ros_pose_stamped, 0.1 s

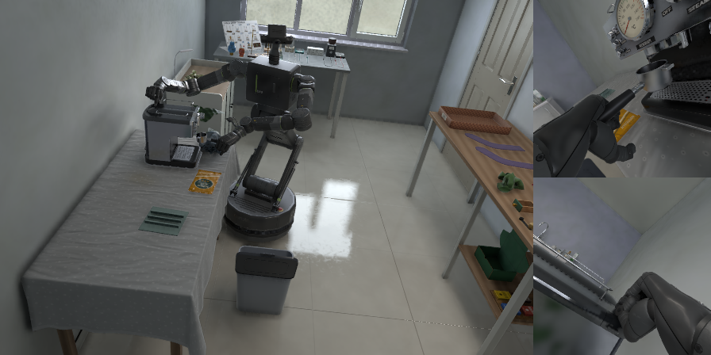R 615 -393 1038, 74 33 -59, 53 25 81, 0, tips 19 46 80, 17 48 124, 6 44 74, -10 40 66, -22 39 60. L 552 -44 831, 35 -27 -90, -90 16 -40, 12, tips 15 -14 124, 20 -41 65, 5 -40 64, -10 -38 59, -21 -38 54. Base. Camera 2200 914 1887, -79 -32 -53, -43 90 10
right_pose: {position: {x: 0.6154, y: -0.3934, z: 1.0381}, orientation: {x: 0.481, y: 0.750, z: 0.381, w: 0.247}}
right_gripper: {position: 0.0000}
right_thumb: {thumb_x: 0.0192, thumb_y: 0.0456, thumb_z: 0.0798}
right_index: {index_x: 0.0172, index_y: 0.0477, index_z: 0.1245}
right_middle: {middle_x: 0.0061, middle_y: 0.0437, middle_z: 0.0741}
right_ring: {ring_x: -0.0101, ring_y: 0.0398, ring_z: 0.0661}
right_little: {little_x: -0.0224, little_y: 0.0386, little_z: 0.0596}
left_pose: {position: {x: 0.5516, y: -0.0436, z: 0.8307}, orientation: {x: -0.609, y: 0.760, z: -0.221, w: 0.053}}
left_gripper: {position: 0.0116}
left_thumb: {thumb_x: 0.0155, thumb_y: -0.0142, thumb_z: 0.1240}
left_index: {index_x: 0.0204, index_y: -0.0411, index_z: 0.0646}
left_middle: {middle_x: 0.0052, middle_y: -0.0405, middle_z: 0.0640}
left_ring: {ring_x: -0.0103, ring_y: -0.0378, ring_z: 0.0589}
left_little: {little_x: -0.0213, little_y: -0.0376, little_z: 0.0545}
base: {forward: 0.0000, left: 0.0000, turn_left: 0.000}

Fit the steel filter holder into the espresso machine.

right_pose: {position: {x: 0.6169, y: -0.3866, z: 1.0193}, orientation: {x: 0.480, y: 0.750, z: 0.382, w: 0.246}}
right_thumb: {thumb_x: 0.0226, thumb_y: 0.0327, thumb_z: 0.0868}
right_index: {index_x: 0.0170, index_y: 0.0468, index_z: 0.1248}
right_middle: {middle_x: 0.0062, middle_y: 0.0437, middle_z: 0.0740}
right_ring: {ring_x: -0.0101, ring_y: 0.0398, ring_z: 0.0660}
right_little: {little_x: -0.0222, little_y: 0.0385, little_z: 0.0602}
left_pose: {position: {x: 0.5557, y: -0.0482, z: 0.8316}, orientation: {x: -0.609, y: 0.759, z: -0.224, w: 0.050}}
left_gripper: {position: 0.0131}
left_thumb: {thumb_x: 0.0154, thumb_y: -0.0141, thumb_z: 0.1240}
left_index: {index_x: 0.0206, index_y: -0.0440, index_z: 0.0611}
left_middle: {middle_x: 0.0053, middle_y: -0.0412, middle_z: 0.0627}
left_ring: {ring_x: -0.0113, ring_y: -0.0392, ring_z: 0.0565}
left_little: {little_x: -0.0204, little_y: -0.0376, little_z: 0.0549}
base: {forward: 0.0000, left: -0.0001, turn_left: 0.000}
